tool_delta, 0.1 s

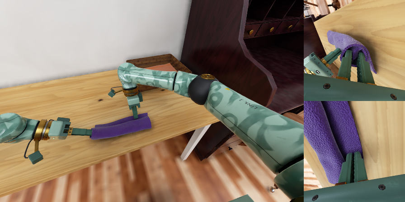R -82 441 329, 8 96 -28, -30 30 91, 3. L -250 405 215, 78 58 24, -62 75 24, 12. Base. Head -14 46. Camera 1239, 0 72 70, 100 0 0

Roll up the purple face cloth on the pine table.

R500501502500500500504 L501503492500500500501 B500500500 E501500
